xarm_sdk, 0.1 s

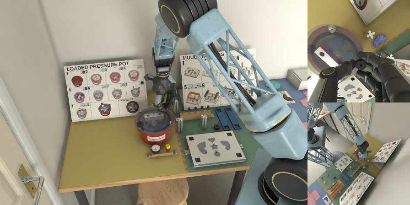R 652 -310 138, -1 0 -100, -3 -100 0, 23, tips 0 -18 175, 30 4 173, 0 29 179, -30 4 172. Camera 137 536 974, 43 -64 -64, -85 -53 -4
arm.set_servo_cartesian([652.1, -310.3, 138.0, 179.9, 0.5, -1.6])
arm.set_gripper_position(130)
arm.move_thumb(0.0, -18.0, 174.7)
arm.move_index(30.3, 3.6, 172.6)
arm.move_middle(0.0, 28.5, 179.3)
arm.move_ring(-30.3, 4.4, 172.4)

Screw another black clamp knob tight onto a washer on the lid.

arm.set_servo_cartesian([654.5, -310.1, 139.8, 180.0, 0.3, -15.6])
arm.set_gripper_position(47)
arm.move_thumb(0.0, 4.6, 163.8)
arm.move_index(30.3, 3.4, 172.6)
arm.move_middle(0.0, 1.9, 170.6)
arm.move_ring(-30.3, 4.3, 172.5)
